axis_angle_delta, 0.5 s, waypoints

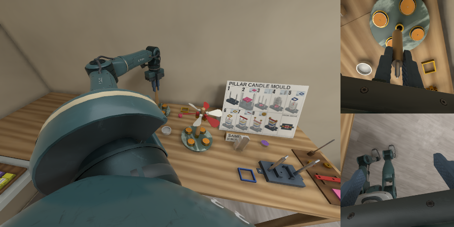R 411 -301 1296, 0 0 -100, 0 -100 0, 110. L 313 694 995, 0 -1 -100, 96 27 -1, 16. Base. Head 61 41. Camera 71 74 1356, 37 66 -65, 87 -49 0

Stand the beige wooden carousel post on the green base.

right position: -0.1 0.0 0.0
left position: 0.4 0.4 -0.9; rotation: 0.84 -0.54 -0.05 0.5; gripper: 0.9
